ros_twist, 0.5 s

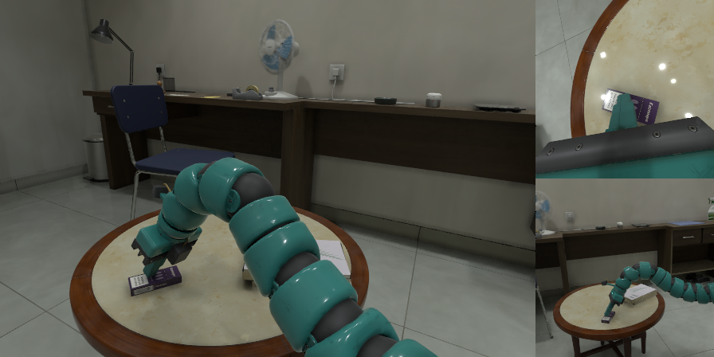R 786 221 492, 35 41 -84, 63 -77 -11, 0. Camera 220 160 852, 91 -28 -30, -28 -96 3

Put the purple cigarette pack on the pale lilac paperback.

twist: {linear: {x: -0.080, y: -0.109, z: 0.005}, angular: {x: -0.11, y: 0.14, z: -0.56}}
gripper: {position: 0.000}
